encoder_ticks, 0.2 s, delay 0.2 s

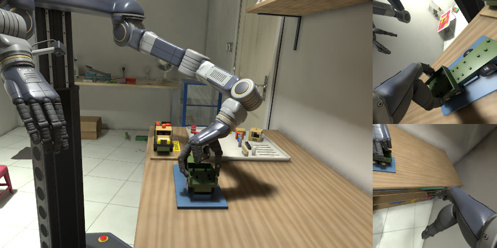R joints 80 40 -66 128 40 -98 16, 401 -288 201, 0 0 -100, 100 0 0, 96, tips 15 -12 123, 21 106 124, 4 106 125, -13 107 122, -28 104 102. L joints 7 72 -80 28 112 -85 -126, 572 31 73, 18 -18 -97, 73 68 1, 65, tips 15 -7 124, 24 -87 125, 6 -88 124, -10 -43 56, -22 -42 51. Torso joints 631. Base. Camera 929 -538 387, -57 78 -27, 80 60 6
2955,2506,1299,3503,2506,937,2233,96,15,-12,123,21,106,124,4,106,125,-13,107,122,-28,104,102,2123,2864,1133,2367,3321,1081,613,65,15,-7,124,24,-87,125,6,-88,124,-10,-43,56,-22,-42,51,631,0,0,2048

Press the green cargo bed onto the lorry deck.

2958,2504,1299,3507,2506,936,2233,96,15,-12,123,21,106,124,4,106,125,-13,107,122,-28,104,102,2124,2863,1133,2369,3318,1083,614,56,15,-6,124,24,-88,125,6,-89,125,-11,-43,56,-22,-42,51,632,0,0,2048
